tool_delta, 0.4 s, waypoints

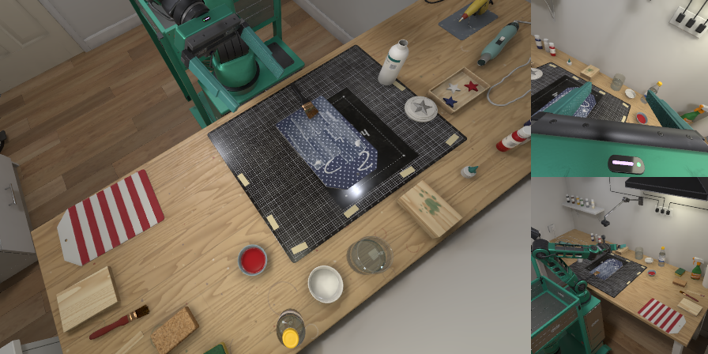R -57 412 364, 64 41 -65, -62 -22 -75, 128. Camera 775, -9 92 37, 100 9 0

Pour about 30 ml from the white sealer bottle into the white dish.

R470431591517481481500
